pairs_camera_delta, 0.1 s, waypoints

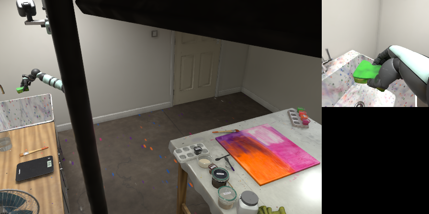R -1252 -171 2306, -45 87 21, -60 -46 65, 37, tips 14 14 125, 22 66 126, 5 67 126, -11 40 64, -27 38 58. Base. Camera 2085, 0 -86 -51

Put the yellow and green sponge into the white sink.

position x=+1 y=+1 z=+0 rotation rx=+0.1 ry=+0.1 rz=+0.0 grip=-17 thumb thumb_x=+1 thumb_y=+15 thumb_z=-1 index index_x=-1 index_y=-7 index_z=-2 middle middle_x=+0 middle_y=-7 middle_z=-3 ring ring_x=+0 ring_y=+0 ring_z=-1 little little_x=+0 little_y=+0 little_z=-1 | base forward=+12 left=-7 turn_left=-1.2
